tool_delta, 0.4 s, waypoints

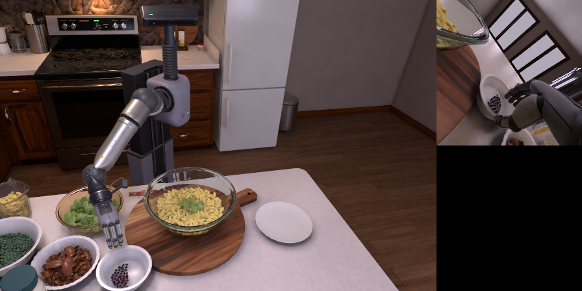R -271 740 648, 13 96 -23, 47 -27 -84, 36, tips 12 15 104, 18 64 105, 3 64 105, -10 64 102. Camera 827, 2 53 85, 100 -4 0

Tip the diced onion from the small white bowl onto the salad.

R500500508500500500499t500500500i500500500m500500500r500501500
